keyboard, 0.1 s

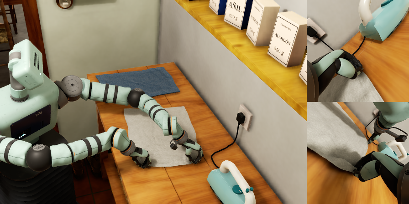R -15 1053 989, 1 100 0, 99 -1 12, 1, tips 14 37 101, 17 50 103, 4 51 103. L 209 1053 1017, 7 98 -20, -99 4 -12, 0, tips 14 -39 100, 18 -48 102, 4 -53 103. Camera 1924, 2 59 81, 100 -4 0

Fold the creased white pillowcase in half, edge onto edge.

R> d1 x1 thumb 1 1 -1 index 0 -1 -1 middle 0 -1 0 L> a1 thumb 0 -1 0 index 0 1 0 middle 0 2 0
